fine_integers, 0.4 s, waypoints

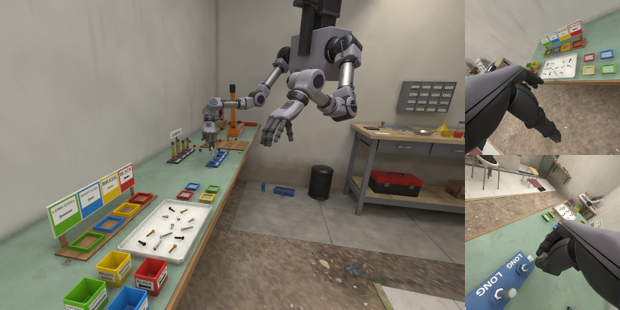R 597 -155 116, 0 2 -100, 38 93 2, 3, tips 15 38 124, 21 56 125, 5 55 125, -12 43 56, -28 40 50. L 592 425 282, 0 0 -100, -100 0 0, 96, tips 15 12 123, 26 -105 124, 5 -106 125, -16 -106 122, -40 -102 103. Base. Camera 1080 1004 464, -45 -84 -31, -88 47 2
59693,-15533,11641,6034,30818,277,317,1484,3753,12360,2126,5631,12473,500,5511,12511,-1180,4319,5591,-2780,4036,5034,59236,42451,28245,22214,-22212,5,9600,1502,1197,12309,2592,-10543,12444,500,-10619,12530,-1612,-10634,12168,-3972,-10202,10319,0,0,0

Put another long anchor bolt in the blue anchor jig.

59670,-15574,10862,5035,31008,652,0,1436,4584,12071,2128,5348,12378,500,4910,12227,-1172,4327,5593,-2759,4044,5027,59252,42458,28258,22213,-22213,4,9600,1500,1195,12310,2592,-10540,12445,500,-10616,12531,-1612,-10633,12168,-3972,-10201,10319,11,-15,-3
